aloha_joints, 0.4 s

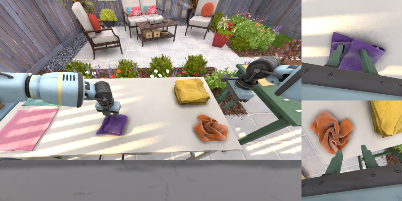R joints 108 66 -93 99 -88 81 -55, 485 -383 940, 1 9 -100, 100 -5 1, 46. L joints 114 38 -122 102 -97 65 63, 468 229 830, 0 10 -99, -5 -99 -10, 44. Torso joints 453. Base. Head 0 52. Camera 161 0 1362, 62 0 -78, 0 -100 0
[1.998, 0.656, -2.131, 1.783, -1.689, 1.143, 1.101, 0.40, 1.883, 1.150, -1.628, 1.728, -1.539, 1.413, -0.952, 0.42, 0.453, 0.000, 0.000, 0.000, -0.001, 0.899]

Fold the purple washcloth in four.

[1.991, 0.628, -2.141, 1.770, -1.704, 1.160, 1.124, 0.37, 1.883, 1.150, -1.628, 1.728, -1.539, 1.413, -0.952, 0.42, 0.453, 0.000, 0.000, 0.000, 0.001, 0.898]
